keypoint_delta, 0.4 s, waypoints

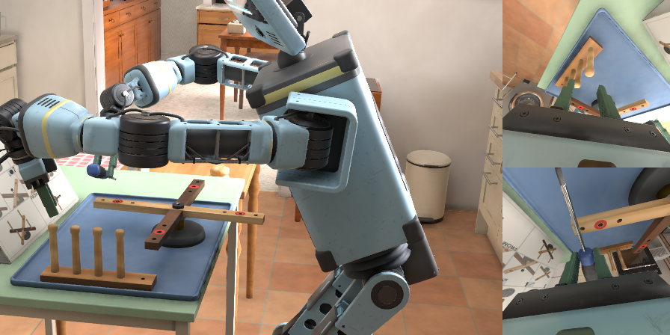R -356 601 1726, -8 80 -59, 99 0 -14, 27. L -410 580 1432, 32 94 11, -32 0 95, 42. Base. Camera 759, 1 32 95, 100 -4 0

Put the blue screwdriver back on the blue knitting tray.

R436565493538538574486538583 L500501500500500500500500500 B500500500
